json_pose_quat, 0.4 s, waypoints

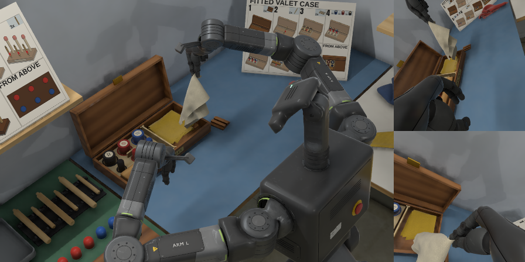R 604 -164 291, -5 4 -100, 93 -35 -6, 0, tips 14 42 126, 26 47 125, 7 51 127, -10 43 56, -22 41 51. L 429 157 182, 0 1 -100, -57 82 1, 33, tips 15 -23 124, 24 -71 125, 7 -70 125, -10 -40 66, -21 -39 59. Base. Camera -484 926 1496, 51 -51 -69, -73 -68 -5
{"right": {"position": [0.604, -0.164, 0.291], "rotation": [0.031, -0.822, -0.569, 0.011], "gripper": 0.000, "thumb": [0.014, 0.042, 0.126], "index": [0.026, 0.047, 0.125], "middle": [0.007, 0.051, 0.127], "ring": [-0.010, 0.043, 0.056], "little": [-0.022, 0.041, 0.051]}, "left": {"position": [0.429, 0.157, 0.182], "rotation": [0.001, -0.300, 0.954, 0.003], "gripper": 0.033, "thumb": [0.015, -0.023, 0.124], "index": [0.024, -0.071, 0.125], "middle": [0.007, -0.070, 0.125], "ring": [-0.010, -0.040, 0.066], "little": [-0.021, -0.039, 0.059]}, "base": [0.000, 0.000, 0.000]}

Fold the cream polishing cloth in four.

{"right": {"position": [0.595, -0.150, 0.311], "rotation": [0.003, -0.750, -0.661, 0.002], "thumb": [0.019, 0.075, 0.110], "index": [0.019, 0.034, 0.119], "middle": [0.004, 0.033, 0.117], "ring": [-0.010, 0.044, 0.056], "little": [-0.021, 0.041, 0.052]}, "left": {"position": [0.430, 0.157, 0.182], "rotation": [0.001, -0.300, 0.954, 0.004], "gripper": 0.032, "middle": [0.006, -0.071, 0.125], "little": [-0.021, -0.039, 0.060]}}
